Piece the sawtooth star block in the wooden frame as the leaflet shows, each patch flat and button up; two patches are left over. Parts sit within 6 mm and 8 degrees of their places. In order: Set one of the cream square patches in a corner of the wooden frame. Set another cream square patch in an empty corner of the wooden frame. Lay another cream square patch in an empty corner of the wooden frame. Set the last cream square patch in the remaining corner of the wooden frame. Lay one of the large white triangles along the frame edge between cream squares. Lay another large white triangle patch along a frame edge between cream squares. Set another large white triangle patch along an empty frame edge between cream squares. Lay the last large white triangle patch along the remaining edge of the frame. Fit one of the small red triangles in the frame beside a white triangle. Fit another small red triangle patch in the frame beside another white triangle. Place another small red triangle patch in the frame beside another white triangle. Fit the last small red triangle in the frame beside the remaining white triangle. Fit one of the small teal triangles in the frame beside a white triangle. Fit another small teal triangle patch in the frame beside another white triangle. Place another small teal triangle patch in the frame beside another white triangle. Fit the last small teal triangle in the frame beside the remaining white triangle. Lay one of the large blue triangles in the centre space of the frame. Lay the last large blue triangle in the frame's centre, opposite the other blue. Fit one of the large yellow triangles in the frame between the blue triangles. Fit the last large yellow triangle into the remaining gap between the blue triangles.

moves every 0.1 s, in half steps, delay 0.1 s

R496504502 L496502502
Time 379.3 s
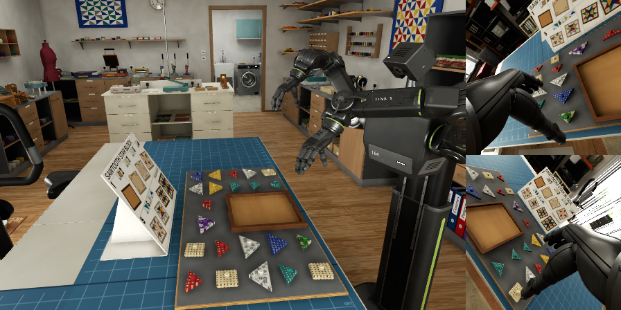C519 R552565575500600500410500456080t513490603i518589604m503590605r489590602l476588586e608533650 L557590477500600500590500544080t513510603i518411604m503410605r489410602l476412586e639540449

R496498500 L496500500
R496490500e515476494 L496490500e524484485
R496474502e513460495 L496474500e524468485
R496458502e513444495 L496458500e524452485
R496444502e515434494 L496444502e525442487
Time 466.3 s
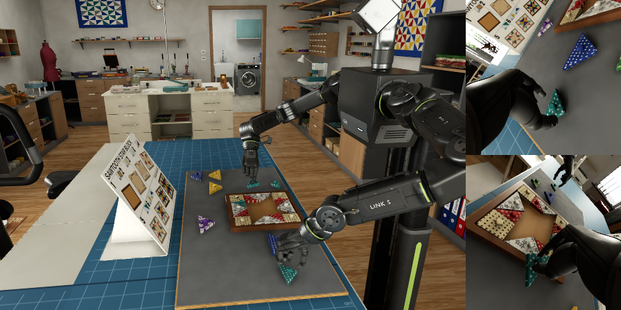C519 R519630543499600502496502400003t513527605i513549606m506537556r492535550l482534546e562582625 L535638427500600500592500460024t513486604i513436605m505463563r492466555l482467550e616556394

R563510443497544499500l500500499
R553514450498538501500r500500499
R541520463498530501500
R526520477
R515516490498510501500t501508498i501493498
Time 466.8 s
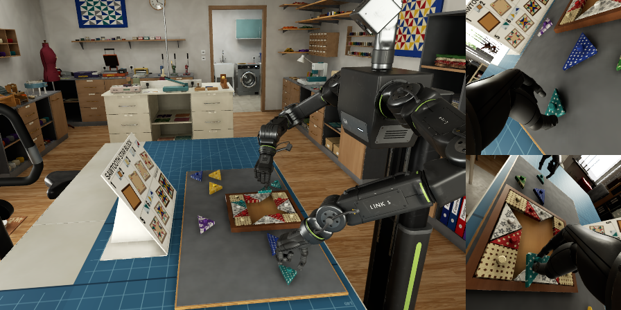C519 R530632532500600501468501405004t513527605i513549606m506537555r492535549l482534544e565588622 L536638427500600500592500460024t513486604i513436605m505463563r492466555l482467550e616556394

Rt501506498i501495498
Rm500500501r500500501l500500501
R503502501m500500502
Rr500500502
hold
R500504500
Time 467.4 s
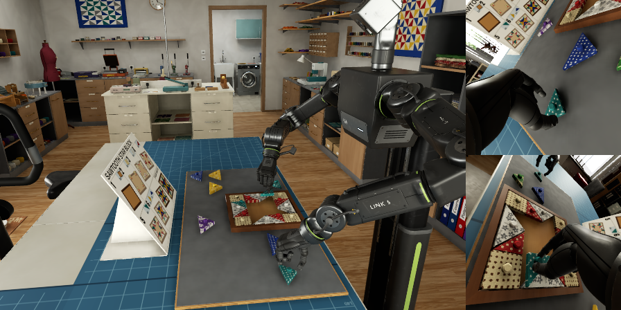C519 R532634530499600501464501407004t513527604i513550605m506537557r492535550l482534545e566590622 L535638427500600500592500460024t513486604i513436605m505463563r492466555l482467550e615556394

R502508499499502498500
R501512497497502499500
R501514497497504499500
R502516499
R502516499
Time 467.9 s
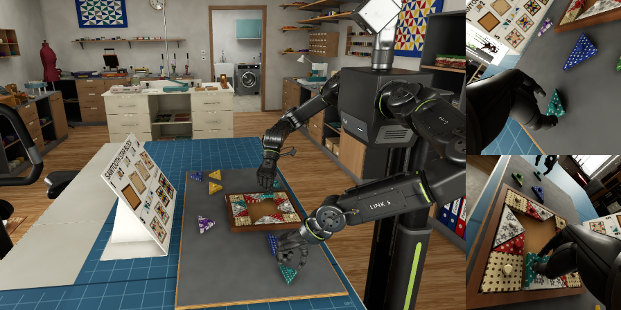C519 R532635530500600500463500407004t513527604i513550605m506537557r492535551l482534545e566591621 L535638427500600500592500460024t513486604i513436605m505463563r492466555l482467550e616556394

R501516502
R501516502
R502516504
R503516505
R504514507
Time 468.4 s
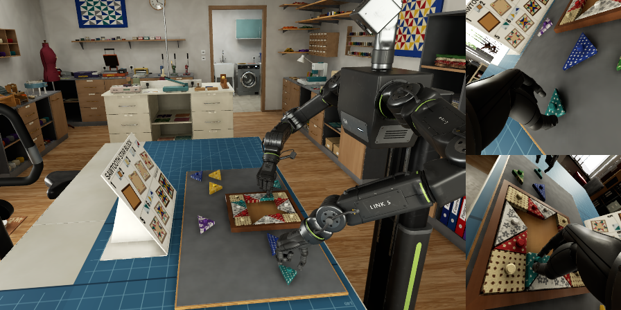C519 R532638530500600500463500407004t513527604i513550605m506537557r492535551l482534545e567592621 L535638427500600500592500460024t513486604i513436605m505463563r492466555l482467550e616556394

hold
R503506505
R502504504
hold
hold
hold
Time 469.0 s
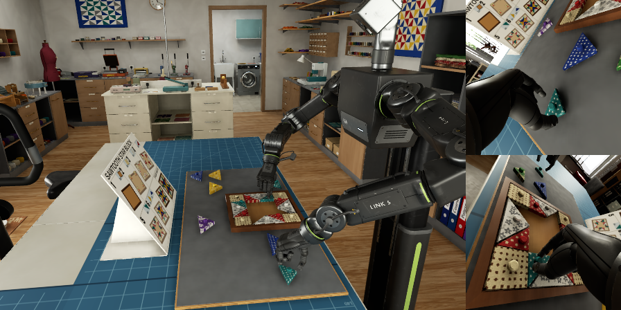C519 R532640530500600500463500407004t513527604i513550605m506537557r492535551l482534545e568592621 L535638427500600500592500460024t513486604i513436605m505463563r492466555l482467550e615556394

Rt500503499i500497499
R503500501t500499500i500499500
R503498501i500501500
R501496502t500498500i500502500
R501490502t500498500i500503500
R501480502t500497500
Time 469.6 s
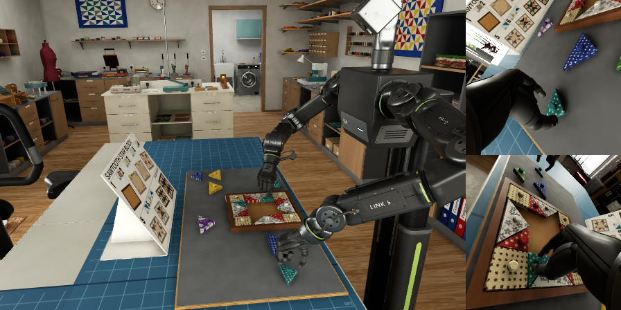C519 R532639530500600500463500407007t513525605i513551606m506537557r492535551l482534545e568592621 L535638427500600500592500460024t513486604i513436605m505463563r492466555l482467550e615556394

R505472509t500492500i499509500m500500502r500500502l500500501
R507466521500498500500t500490500i499512500r500499503
R515470546500494500500r500498503l500500501
R525478579500490500500m500500502r500499503l501498503
R534490604500488500500m499499504
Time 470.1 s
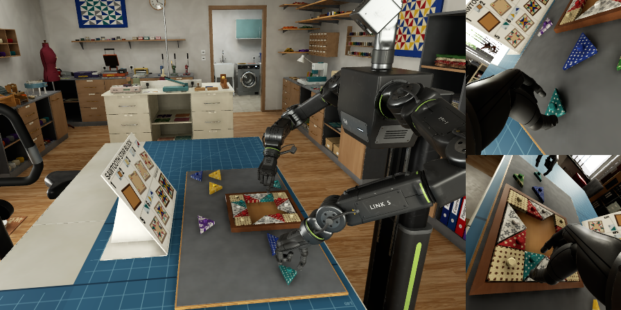C519 R533633536500600500465500406023t512515605i512564606m506537559r492534554l482534547e570587627 L535638426500600500592500460024t513486604i513436605m505463563r492466555l482467550e616556394

R538502620500486500500
R539514624500486500500l500500502
R539522622502486499500
R532526605502488499500
R524528580502490499500
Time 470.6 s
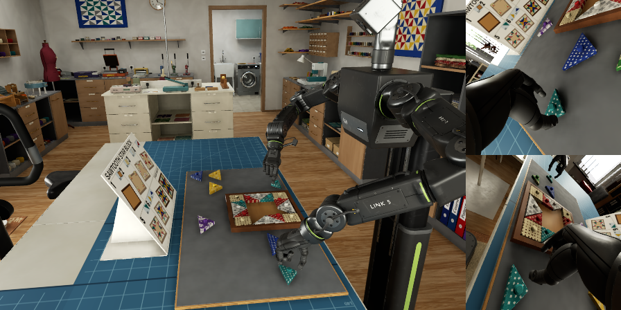C519 R540635558500600500473500404024t512514605i512565606m505536562r492534555l482533550e580573641 L536637427500600500592500460024t513486604i513436605m505463563r492466555l482467550e616556394

R515524551
R509516527
hold
hold
hold
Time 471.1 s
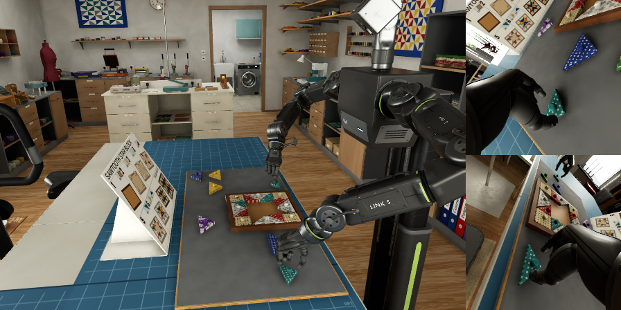C519 R542638566500600500477500403024t512514605i512565606m505536562r492534555l482533550e585566645 L535638427500600500592500460024t513486604i513436605m505463563r492466555l482467550e615556394

hold
R501504502t500505500i500494500
R501510502
R501514502t500505500i500494500
R501516502498500501500t500505500i500493500
R501516502t500504500i500493500
R501516502t500504500i500493500
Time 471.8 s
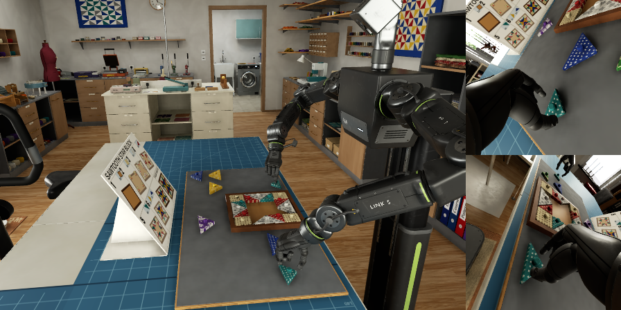C519 R542639566500600500477500403015t512519605i513558606m505536562r492534555l482533550e585567645 L535638427500600500592500460024t513486604i513436605m505463563r492466555l482467550e615556394

R503514501t500505500i501493500
Rt500505500i501493500
Rt500505500i501493500
Rt500505500i501492499
Rt500503499i501494498
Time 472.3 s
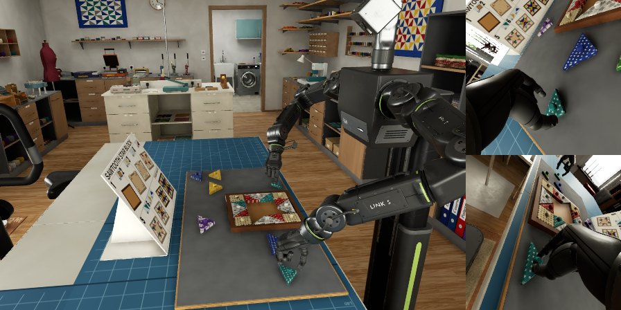C519 R542641566500600499477499403005t512525605i513549607m505536562r492534555l482533550e585568644 L535638427500600500592500460024t513486604i513436605m505463563r492466555l482467550e615556394

Rt501507497i502490496m501500498r500500499l500500499
Rt501508497m501500497r500500497l501500498
Rt501510498i502489497
Rm500500497l501500498
Rm500500497r500500498l500500498
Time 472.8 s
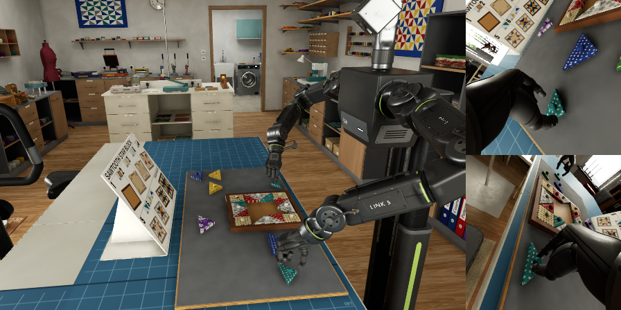C519 R542641566500600499477499403004t513525604i514547606m506536560r492534553l483533548e585568644 L535638427500600500592500460024t513486604i513436605m505463563r492466555l482467550e615556394

hold
R501490502m500500497r500500498l500500498
R501466502
R498446492500502500500i501489496m500500498r500501498l500501498
R495440478500506500500
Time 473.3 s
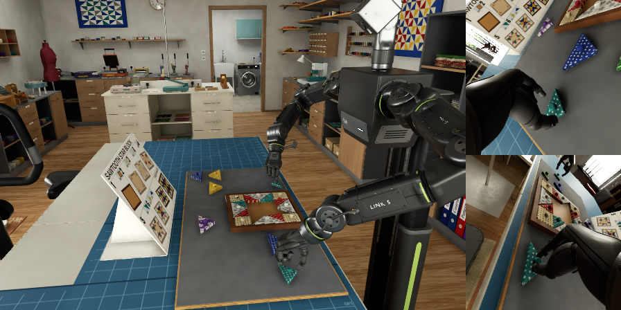C519 R542638566500600500476500403004t513526605i514548607m506536556r492534550l482533546e585566645 L535638427500600500592500460024t513486604i513436605m505463563r492466555l482467550e615556394

R485452449500514500500
R472466415500524500500m500501499r499501499l500501499
R459478386500532500500
R452484369500538500500
R449488362499540503500
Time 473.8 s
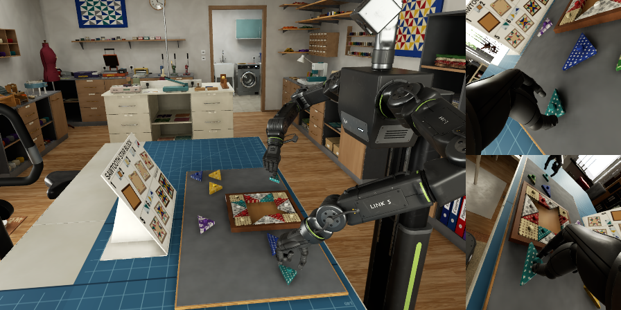C519 R537630552501600500464500407004t512525605i514547606m506537554r491535548l482534544e576577637 L536637427500600500592500460024t513486604i513436605m505463563r492466555l482467550e615556394

R450492359499542503500
R450496357499542503500
R450498357499542503500
R450502357499542503500
R450506357499542503500
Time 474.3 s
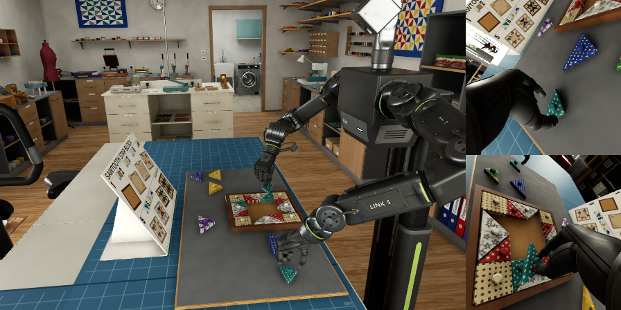C519 R527629524500600500440500420004t512525605i514547606m506537554r491535548l482535544e563597611 L535637427500600500592500460024t513486604i513436605m505463563r492466555l482467550e616556394

R452510360499542503500
R454516364499540503500
R463520382501534502500
R474524410501526502500
R483522446499516503500
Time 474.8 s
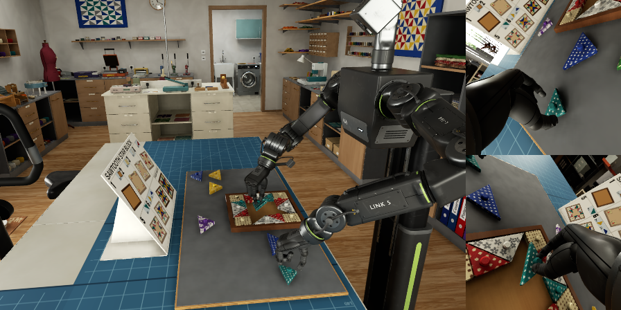C519 R518631500500600500422500438004t512525605i514547606m506537554r491535548l482535544e558603586 L535638426500600500592500460024t513486604i513436605m505463563r492466555l482467550e616556394

R493518474
hold
hold
hold
R500502500500500500500
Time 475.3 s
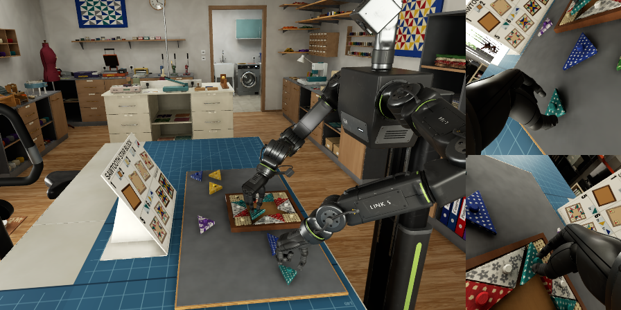C519 R516634492499600500417499444004t512525605i514547606m506537554r491535548l482535544e558604577 L535637427500600500592500460024t513486604i513436605m505463563r492466555l482467550e616556394

hold
hold
hold
R503504505 L502504504t500495500i500505500
R504506507 L502508504
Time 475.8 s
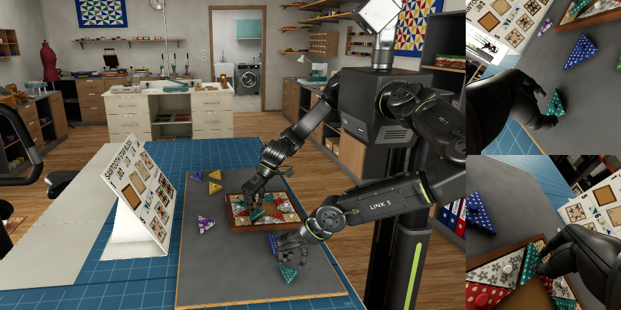C519 R516634492499600500417499444004t512525605i514547606m506537554r491535548l482535544e557604577 L535638426500600500592500460024t513486604i513436605m505463563r492466555l482467550e616556394

R505510509 L503510505i500505500
R505514509 L503512505500498500500t500496500i500505500
R504516507 L503514505t500496500i500505500
R503516505 L502516504i500505500
R504516503 L502516504t500496500i500506500
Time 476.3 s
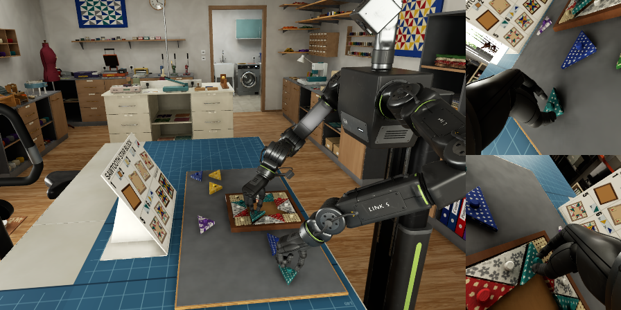C519 R516636493499600500417499444004t512525605i514547606m506537554r491535548l482535544e558605578 L535640427500600500592500461012t513479604i513444606m505463563r492466555l482467550e615557394

R504516503 Lt500496500i500506500
R503516501 Lt500496500i500506500
R499514498 Lt500496500i501506500
R498514496 Lt499496500i500504500
R498510496 Lt500496500i500501499
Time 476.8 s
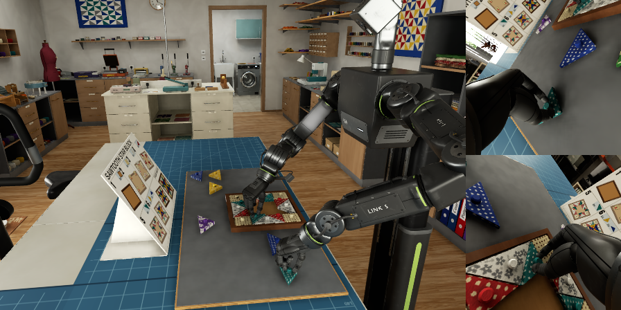C519 R516639493499600500417499444004t512525605i514547606m506537554r491535548l482535544e559606578 L535641427500600500592500461005t513474604i513450606m505463563r492466555l482467550e614558394

Lt500498499i501506498
Lt501494498i502510497m500500498r500500498l500500499
R501502502 Lt501493498i502511497m500500497l500500498
Lr500500497
Lm500500497l500500498
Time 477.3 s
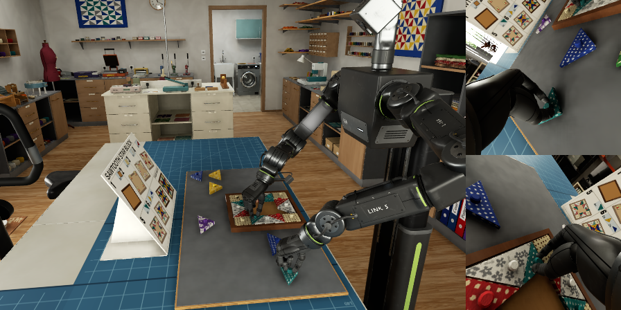C519 R516640492499600500417499444004t512525605i514547606m506537554r491535548l482535544e559606577 L535641427500600500592500461004t513474604i514452606m505463560r492466553l482467548e614558394

Rt501508498i501491497 Lr500500498l500500498
Rt500503499i500496499 L501480502m500500497r500500498
R501500502t500499500i500501500e488490502 L502454504r500500498l501499498
R501498502t500499500e481486503 L503440510500508500500
R502496504t500499500i500502500e478482505 L505442522500518500500m500500498r500499498l500499498
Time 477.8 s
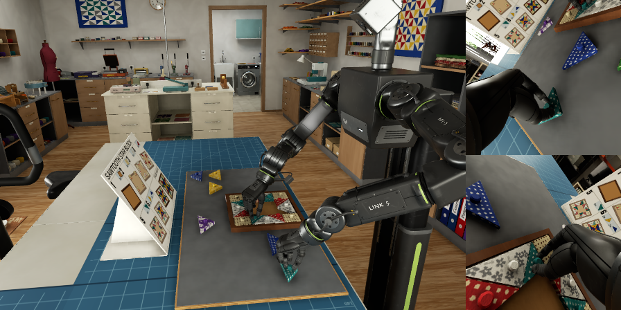C519 R516639492499600500417499444006t512524605i513548606m506537554r491535548l482535544e559606578 L535637427500600500592500461004t513474605i514452606m505463557r492466551l482466546e615557394

R504486503t500498500i500502500e479484504 L507456544500536500500
R502476504t500496500i499505500 L509470565500556500500
R496468513t500492499i499511499m500501503r500500502l500500501 L511482582500570500500
R484468531500502500500t500488499i499515499m500501504r500500503l501498503 L512488588500578500500m500500499r499499499
R463472564t501492499r500499503l500499504 L512492593500582500500
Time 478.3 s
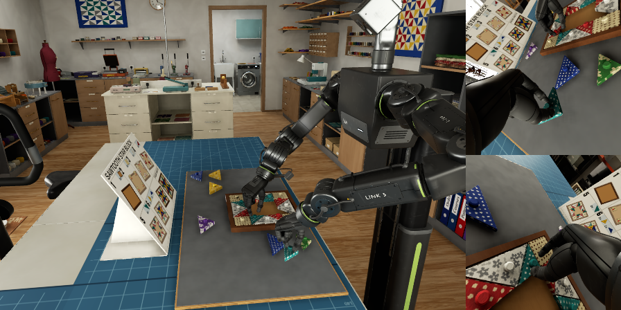C519 R515635494499600500417499444019t512516605i513558606m506538556r491535550l482534545e555603580 L537630439500600499572499430004t513474605i514452606m505463555r492465549l482466544e613556394

R443480599500504500500t501497500i500506500m500498504r500500502 L511494596500584500500
R428486625500506500500t500501500m500498504r500500502l500500503 L511494596502584499500
R420490641500506500500 L511496596502584499500
R415492645500506500500m500500502r500500502e499458598 L513496595502584499500
R416492647500506500500l500500501e499454593 L513498595501584502500
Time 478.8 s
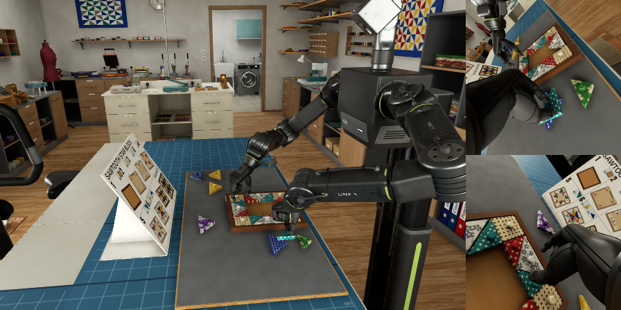C519 R501632517499600500416500446024t512514604i513564606m506536561r491535553l482533549e555598597 L539628457500600500522499402004t513474605i514452606m505463555r491465548l482466544e601564397

R416494647500506500500e504456581 L512500593500584500500e412532539
R416496647500506500500r500500501e509464570 L512502593500584500500e406530549
R416498647500506500500 L512502593500584500500
R415500648500506500500r500499501 L512504593500584500500
R416502647500506500500 L512504593500582500500e397512571
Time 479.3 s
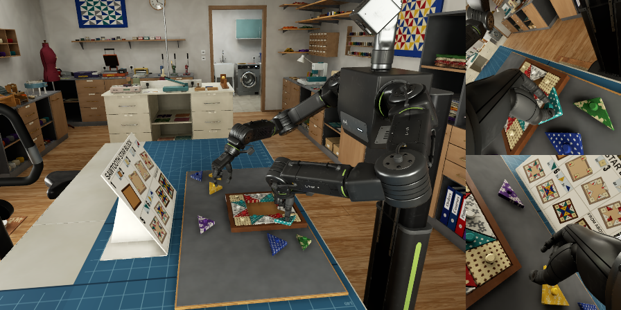C519 R485631542500600500414500449024t512514604i513564606m506537562r491535555l482533550e556592609 L540628474500600500470500405004t513474605i514452606m505463555r491465548l482466544e587569404

R416504647500506500500 L513504595500582500500e390492580
R415510645501506502500 L514506592500582500500e387470586
R415516645501506502500 L514508592500582500500e386456597
R418522642501506502500 L514510587500582500500e392450608
R423526637501506502500 L512512584499578498500e404454615
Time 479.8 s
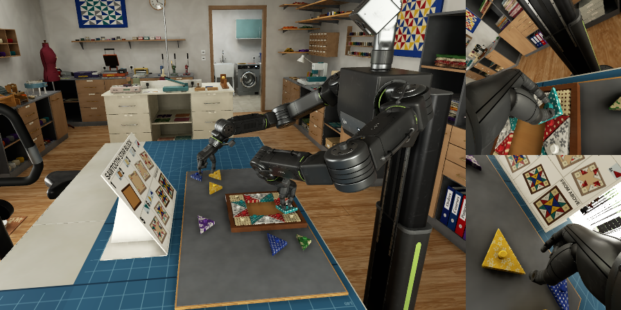C519 R468633571501600500412500452024t512514604i513564606m506537562r491534555l482533550e555585615 L542630493500600500423500436004t513474605i514452606m505463555r491465548l482466544e566568420

R436526612501506502500 L511518569500564500500e427466603
R456526579 L510522549500546500500e451480579
R477522546 L508520528500528500500e472488551
hold
hold
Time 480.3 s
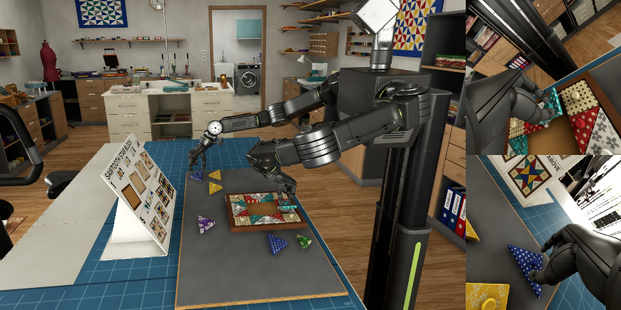C519 R457638590500600500411500455024t512514604i513564606m506537562r491534555l482533550e550582611 L544633504500600499405500468004t513474605i514452606m505463555r491465548l482466544e551563438

hold
hold
hold
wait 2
R502498495 L503502496
L502502495
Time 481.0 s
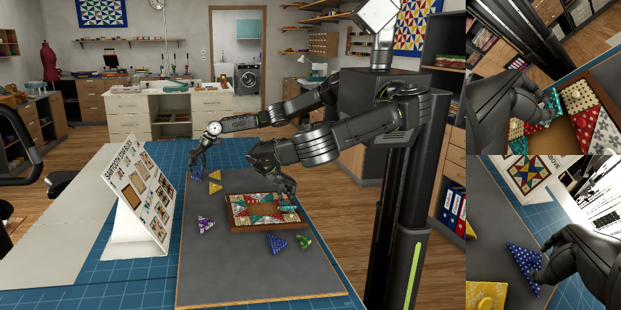C519 R456638591500600500411500455024t512514604i513564606m506537562r491534555l482533550e549582610 L544633505500600500405500469004t513474605i514452606m505463555r491465548l482466544e551563440

hold
hold
R504500498
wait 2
Rt500502500i500497500
R504504498t500505500i500494500 L501506497503498501500
R504508498500502500500i500494500 L499510498504496503500
